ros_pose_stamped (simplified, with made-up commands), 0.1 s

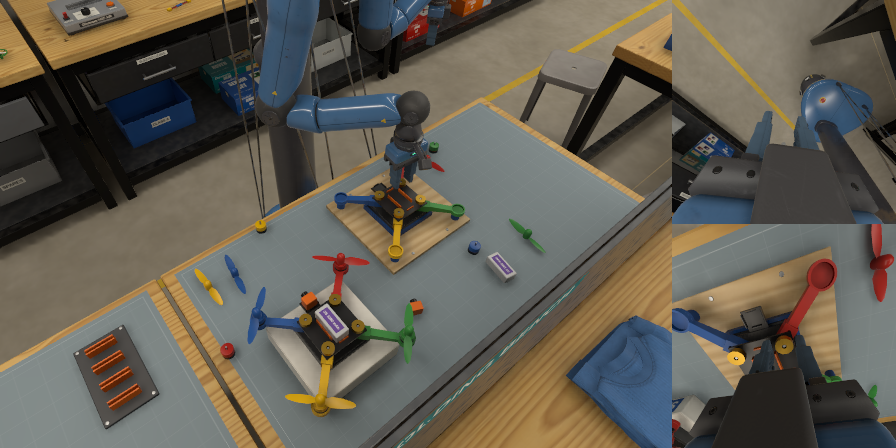R 288 -177 883, 0 0 -100, 59 80 0, 33. L 191 480 910, 0 0 -100, 18 -98 0, 33. Base. Camera 437 -993 1720, -23 58 -78, 93 38 0
right_pose: {position: {x: 0.2882, y: -0.1772, z: 0.8828}, orientation: {x: 0.313, y: 0.950, z: 0.002, w: 0.001}}
right_gripper: {position: 0.0331}
left_pose: {position: {x: 0.1907, y: 0.4802, z: 0.9101}, orientation: {x: 0.996, y: 0.090, z: -0.001, w: 0.000}}
left_gripper: {position: 0.0333}
base: {forward: 0.0000, left: 0.0000, turn_left: 0.000}

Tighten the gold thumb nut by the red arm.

right_pose: {position: {x: 0.2881, y: -0.1772, z: 0.8830}, orientation: {x: 0.313, y: 0.950, z: 0.002, w: 0.001}}
right_gripper: {position: 0.0171}
base: {forward: 0.0000, left: 0.0001, turn_left: 0.000}
